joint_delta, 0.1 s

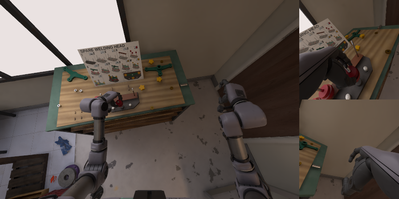R joints -7 33 134 6 -71 34, 468 -380 311, 34 -7 -94, 92 -18 34, 31, tips 15 15 109, 24 78 110, 5 43 74, -11 40 66, -27 38 59. L joints 3 4 111 25 -78 -11, 477 213 135, -5 -21 -98, -95 32 -2, 33, tips 15 -21 124, 22 -67 125, 5 -70 125, -12 -43 55, -28 -40 51. Torso joints 606. Base. Head 0 69. Camera 216 0 854, 36 0 -93, 0 -100 0

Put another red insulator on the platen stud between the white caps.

R500500500500500500499t500500500i500500500m500500499r500500499l500500500 L490495448502557471485t502477494i499511497m500514494r500501501l500500500 B500500500
